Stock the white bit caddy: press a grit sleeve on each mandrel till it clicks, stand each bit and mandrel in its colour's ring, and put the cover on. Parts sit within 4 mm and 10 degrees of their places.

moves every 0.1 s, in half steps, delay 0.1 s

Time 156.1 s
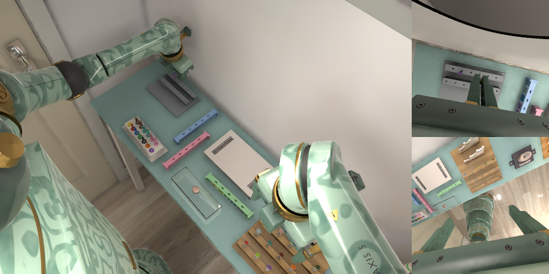C560 R533646290499600500549501413110e546582221 L482716435515598515568501427004e418657380

L459480459e438512489
L445494442499502501500e424514480
L436500434499502501500e412508478
L433502431e409502478
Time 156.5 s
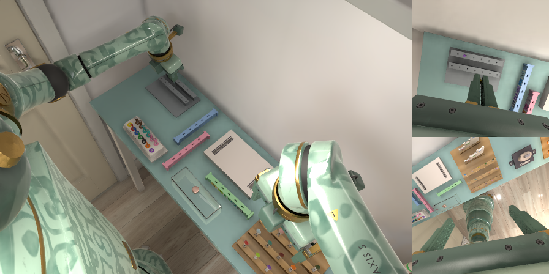C560 R533646290499600500549501413110e546582221 L474711427515598515568500426004e405659378

L430502431497502500500e409496475
L430502431e414490471
L432500430499502501500e418486466
L433500431e421486464
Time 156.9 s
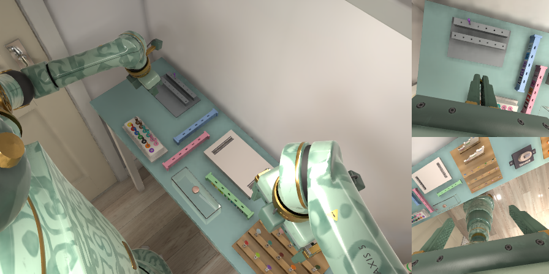C560 R533646290499600500549501413110e546582221 L459711412516598514566500425004e385659373

L436502434500502500500
L440502438
L453504451499502501500
L467506468
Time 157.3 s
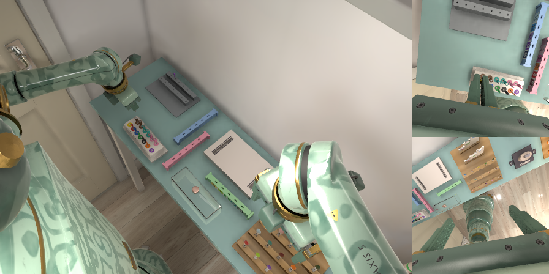C560 R533646290499600500549501413110e546582221 L446711398516598514565500424004e369655364

L484504484
L494502494
hold
hold
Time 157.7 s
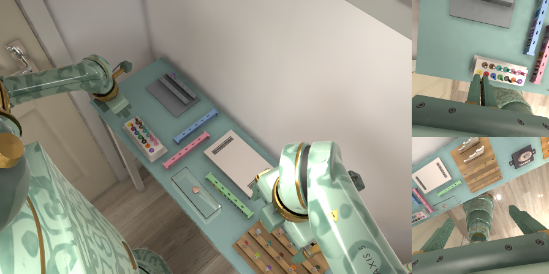C560 R533646290499600500549501413110e546582221 L442711393516598513565500424004e365654361

L500520500
L500538500500502500500
L500538500
L500530500e507518482
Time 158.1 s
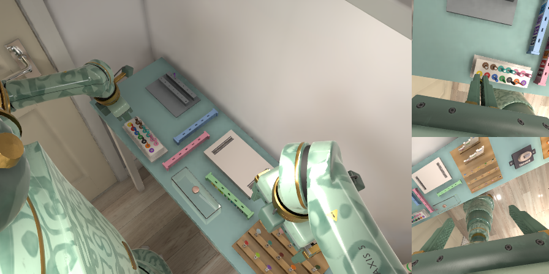C560 R533646290499600500549501413110e546582221 L441717393515598513564500423004e366656360

L500522500e507514484
L500518500
L499520501
L500522500
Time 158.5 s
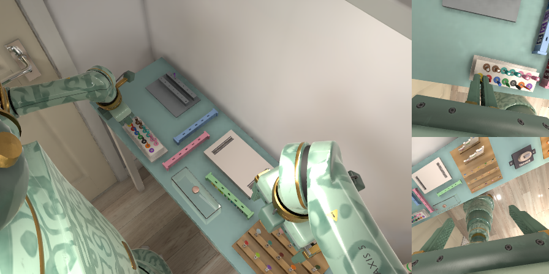C560 R533646290499600500549501413110e546582221 L442722393516598513564500423004e367659357

L500512500
hold
L499502499
hold
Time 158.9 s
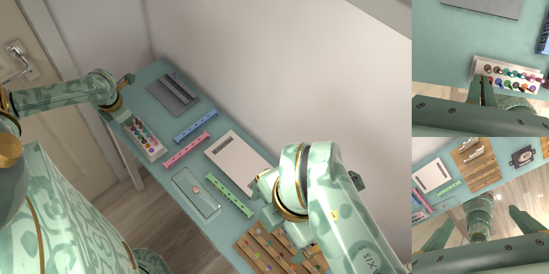C560 R533646290499600500549501413110e546582221 L442724394516598513564500423004e368660356

hold
L499502499500500500510
L499502499500500500507
hold
hold
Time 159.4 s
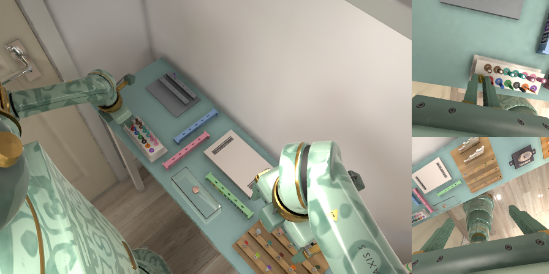C560 R533646290499600500549501413110e546582221 L441725393516598513564500423011e368660356

L500494500
L500476500
L501460501
L509466514500498500500
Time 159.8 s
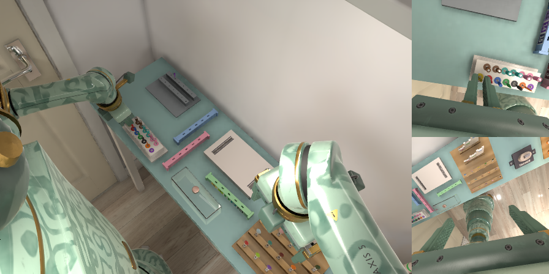C560 R533646290499600500549501413110e546582221 L441721394516598513564500423011e367659357

L518480530
L534492551
L544498566500498500500
L551498576e565514542
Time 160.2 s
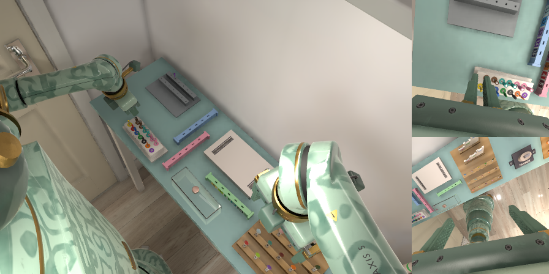C560 R533646290499600500549501413110e546582221 L447718402516598514565500424011e371658363

L553498580500498500500e572514541
L554498579500498500500e578508538
L555498580e581504535
L555500580501498499500
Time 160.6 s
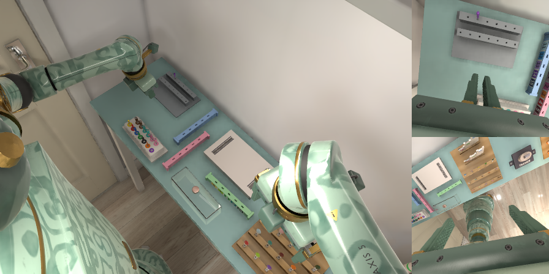C560 R533645290499600500549500413110e546582221 L458717419515598513566500425011e387660372

L554500579
L553498578501498499500
L548500571
L537504554503498500500
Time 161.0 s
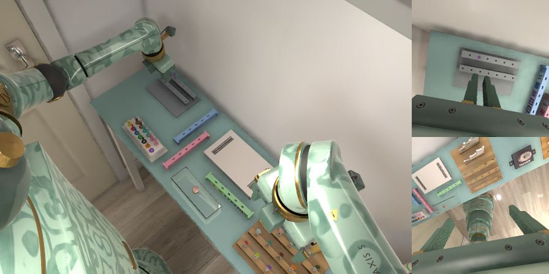C560 R533646290499600500549500413110e546582221 L469717434515598513567499426011e406659379

L526508537
L513506518
hold
hold
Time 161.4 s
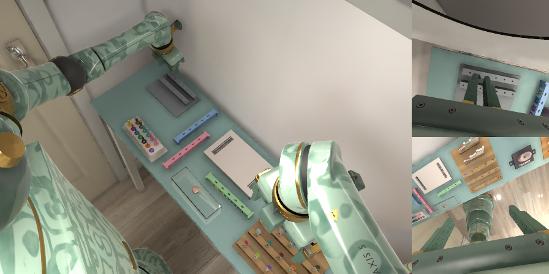C560 R533646290499600500549500413110e546582221 L474719443515598514568500427011e418656382

hold
L497506500500498500500
L497514500
L499518501
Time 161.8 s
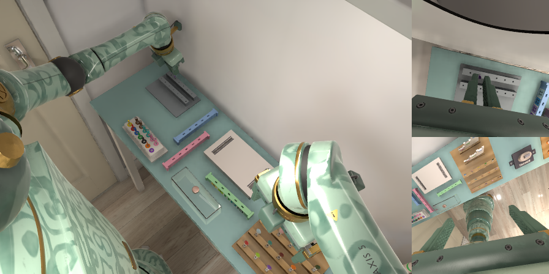C560 R533646290499600500549501413110e546582221 L474720443515598514568500427011e418656382

L499518501
L500522500
L500524497
L500516497
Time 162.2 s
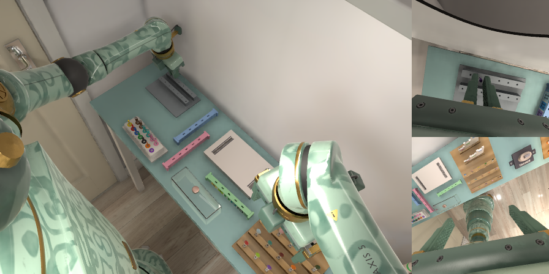C560 R533646290499600500549501413110e546582221 L474724443515598514569500427011e420656381

hold
hold
hold
L499500501500500500497
hold
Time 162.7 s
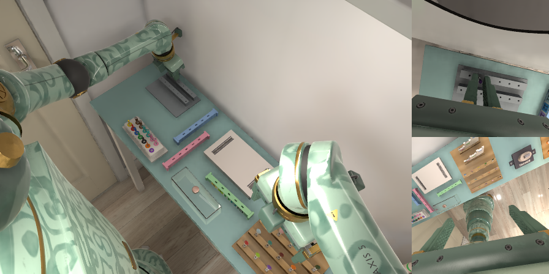C560 R533646290499600500549501413110e546582221 L474726443515598514568500427011e420657381

L500498500500500500497
hold
hold
hold
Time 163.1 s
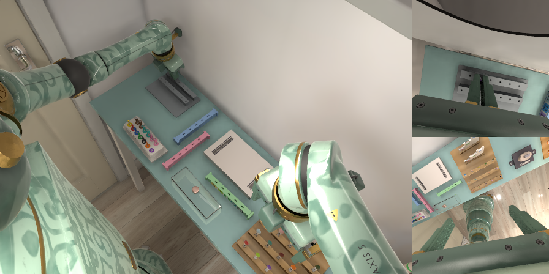C560 R533646290499600500549501413110e546582221 L474726443515598514569500427005e421656381

L499492499
L499478499500500500505
L499460499
L500442500
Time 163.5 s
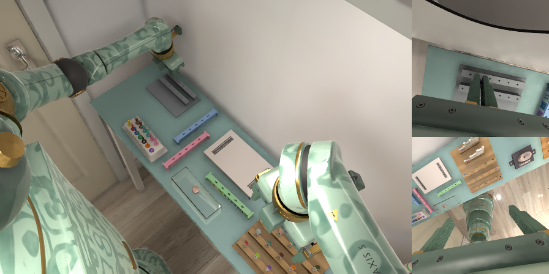C560 R533646290499600500549501413110e546582221 L474723443515598514569500427005e419656381

L499440490
L494454472500502500500
L489472449
L486488427497502500500
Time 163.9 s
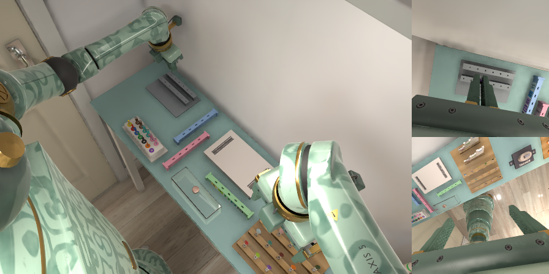C560 R533646290499600500549501413110e546582221 L473712439515598515568501427005e413656382

L483498410497502500500
L481502400
L481502397
L481500397497502500500e449516466
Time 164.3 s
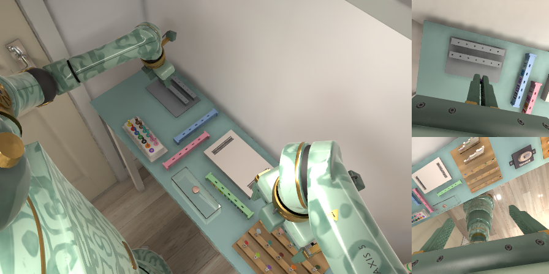C560 R533646290499600500549501413110e546582221 L470711420515598515567501426005e400660377

L480500395
L480502395499502501500
L481502397
L483502395500502500500
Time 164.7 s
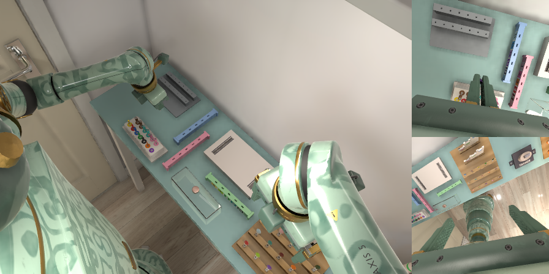C560 R533646290499600500549501413110e546582221 L466711398515598514566501425005e389663370

L483502398e470514462
L483502404497502500500e477516460
L486502418497502500500
L490504439
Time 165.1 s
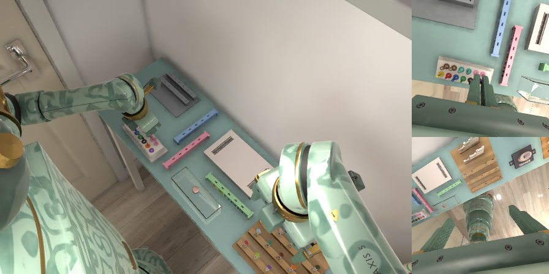C560 R533646290499600500549501413110e546582221 L462711377516598514565500424005e382666362

L494504463500502500500
hold
hold
L500500500
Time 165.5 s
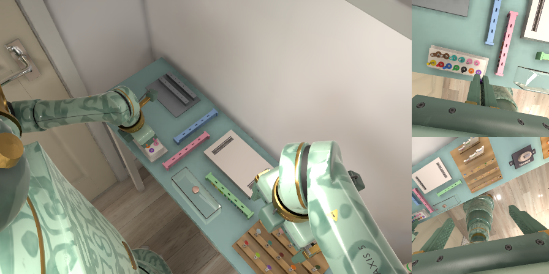C560 R533646290499600500549501413110e546582221 L461712370516598514564500424005e380667358

hold
L499510501
L499530501
L499538501
L499532501500500500500
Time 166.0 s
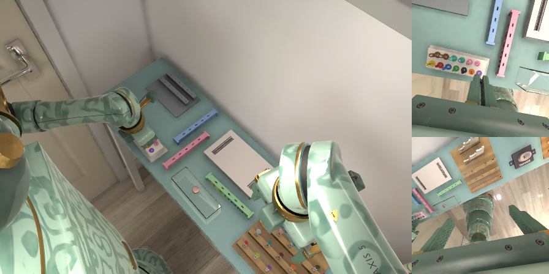C560 R533646290499600500549501413110e546582221 L461714371516598514564500424005e380667357

L500524500
L500520497
L499520499
L500522500
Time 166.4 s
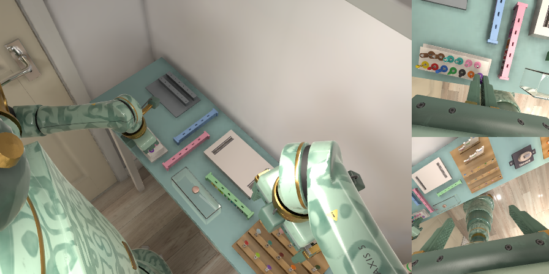C560 R533646290499600500549501413110e546582221 L461720371516598514564500424005e380668356

L500518500
hold
hold
L499500499500500500510
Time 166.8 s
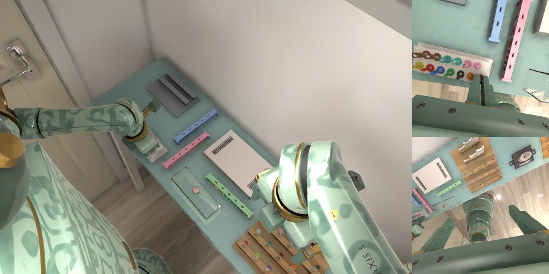C560 R533646290499600500549501413110e546582221 L461724371516598514564500423005e380668355

L499500499500500500507
L500496500
L500476500
L501456499
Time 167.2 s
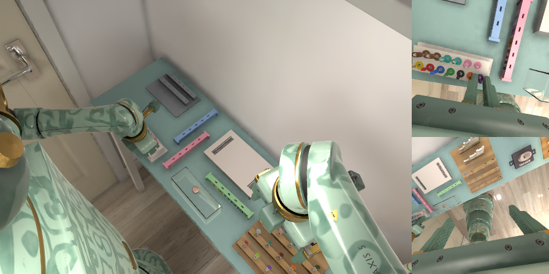C560 R533646290499600500549501413110e546582221 L461724370516598513564500423012e380668355

L511450489
L525454474
L542472457
L556490443
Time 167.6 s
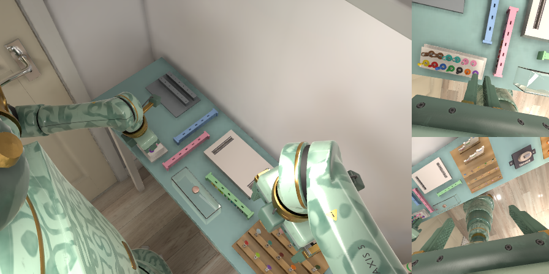C560 R533646290499600500549500413110e546582221 L463716369516598514564500424012e383669356

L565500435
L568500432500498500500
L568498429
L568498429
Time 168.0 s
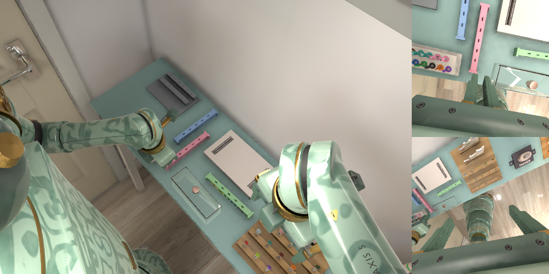C560 R533646290499600500549500413110e546582221 L477714355516598514565500424012e398677349

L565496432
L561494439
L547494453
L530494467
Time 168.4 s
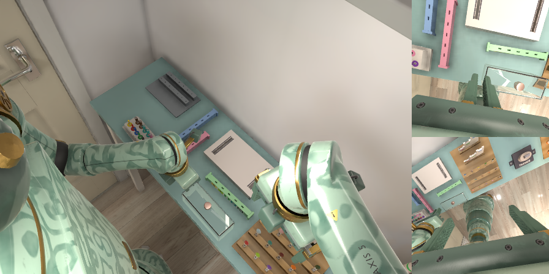C560 R533646290499600500549500413110e546582221 L491713340516598514565500424012e414681338

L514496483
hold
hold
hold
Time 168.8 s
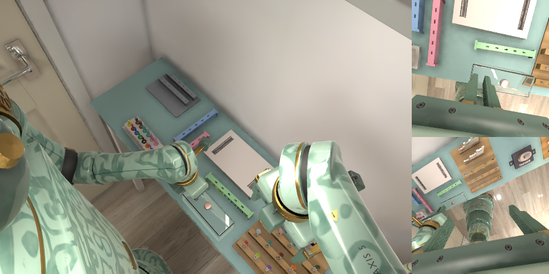C560 R533646290499600500549501413110e546582221 L495712336516598514565500424012e418682334

hold
L508500489500498500500
L518500476
L531500460
L537502452
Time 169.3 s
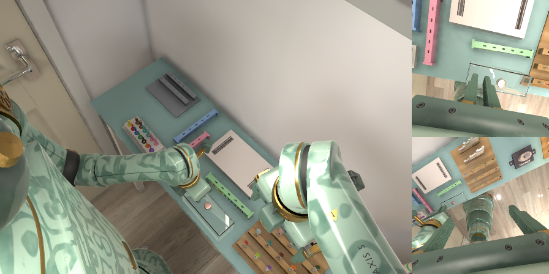C560 R533646290499600500549500413110e546582221 L496713334516598514566500425012e420682332

L531500457e532496482
L521500470499498499500
L510500484
hold
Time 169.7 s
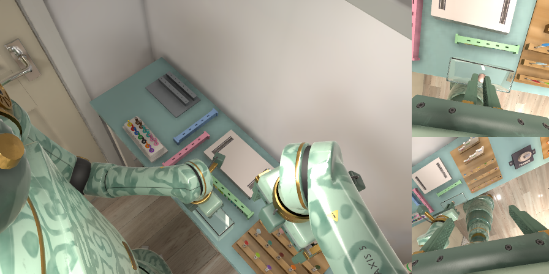C560 R533646290499600500549501413110e546582221 L503713325516598514566500425012e427681328

hold
hold
L499502501500502500522
L499506501
L499512501
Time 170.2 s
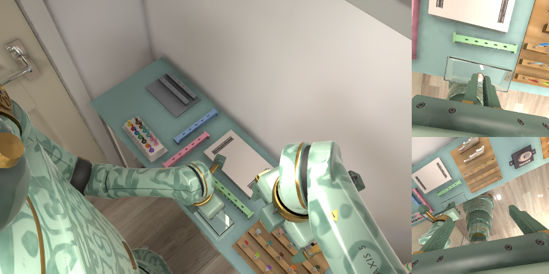C560 R533646290499600500549501413110e546582221 L504713324516598514566500425012e427681328

L499518501
L500524500
L500524500
L499514501
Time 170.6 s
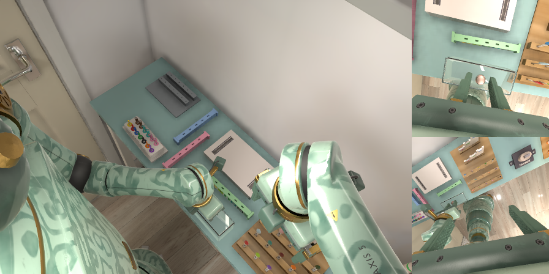C560 R533646290499600500549501413110e546582221 L504717324516598514566500425034e426681330

hold
L499500499
hold
L500500500500500500494
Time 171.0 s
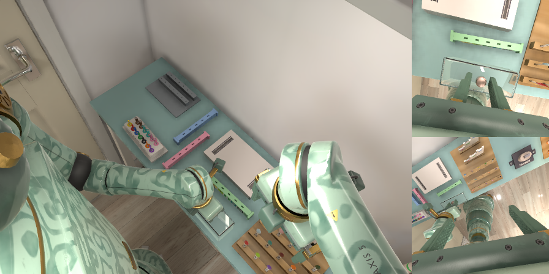C560 R533646290499600500549501413110e546582221 L504719325516598514566500425034e426681331

hold
L500498500500500500494
hold
L499500499500500500494
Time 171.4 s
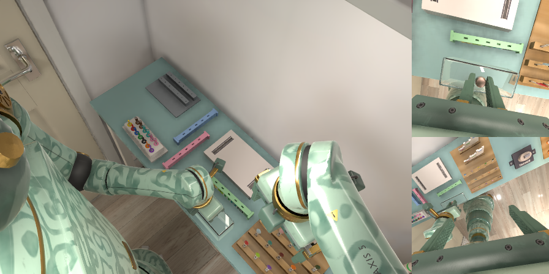C560 R533646290499600500549501413110e546582221 L504719325516598514566500425022e426681331

hold
L499500499500500500494
hold
L500500500500500500494e506498508
L501500499e511494537
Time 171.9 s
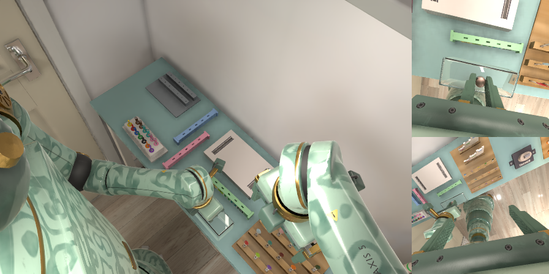C560 R533646290499600500549501413110e546582221 L504719324516598514566500425019e426681331

Le519486564
L500498500e523478576
Le527472578
L500500500499500501500e531466576
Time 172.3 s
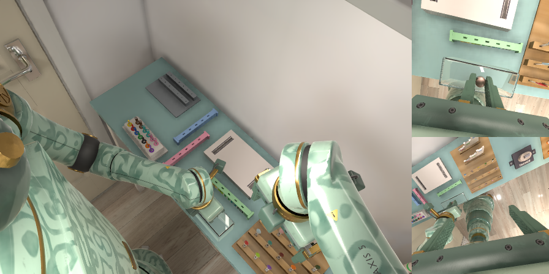C560 R533646290499600500549501413110e546582221 L504719324516598514566500425019e429678342

Le534460573
Le537456568
L497488500e528466548
L497472500e517482523
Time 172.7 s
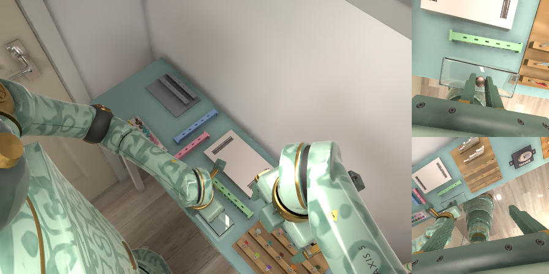C560 R533646290499600500549501413110e546582221 L504719324516598514566500425019e436670358

L500450500e513488510
L500432500
L500434500
L500446500
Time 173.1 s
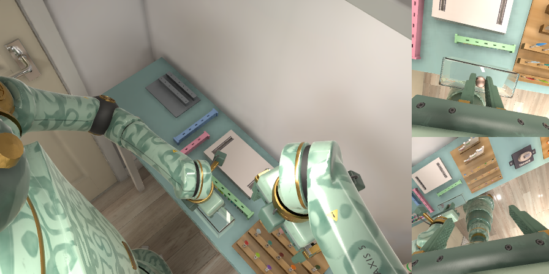C560 R533646290499600500549501413110e546582221 L503708324516598513566500425019e439667362

L501456499
L500460500
L490470510
L479482524
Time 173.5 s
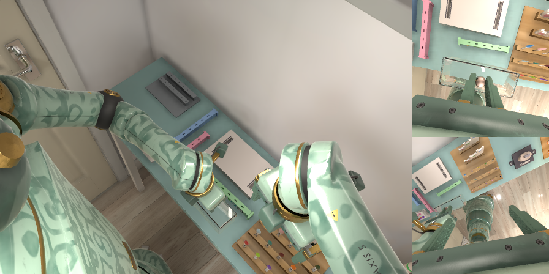C560 R533646290499600500549501413110e546582221 L504699325516598513566500425019e443664364

L462494544
L445500564500502500500
L435502577e411490550
L431504581e400484547
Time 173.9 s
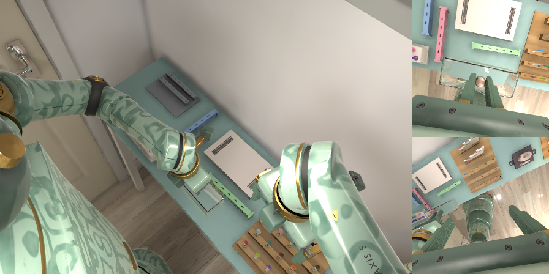C560 R533646290499600500549501413110e546582221 L494697336516598513566499424019e434661372

L430506582
L431506584e394466541
L428506584e393460534
L428506584e397446533
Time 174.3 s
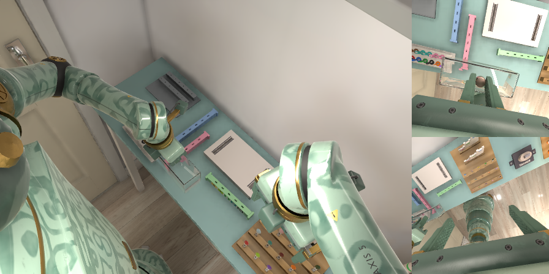C560 R533646290499600500549501413110e546582220 L479699354516598513565499424019e412656382

L430504582
L430504582
L432504579501502501500
L435504577
